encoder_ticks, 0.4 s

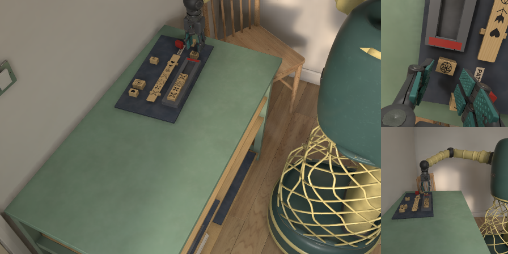R joints 101 44 70 100 96 77 -30, 764 -196 69, -1 1 -100, 99 -10 -1, 47. Torso joints 575. Camera 231 1181 1272, 25 -59 -77, -94 -35 -3
3198,2547,2847,3191,3145,2921,1710,47,575

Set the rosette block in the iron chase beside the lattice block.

3194,2546,2844,3189,3140,2918,1711,47,575
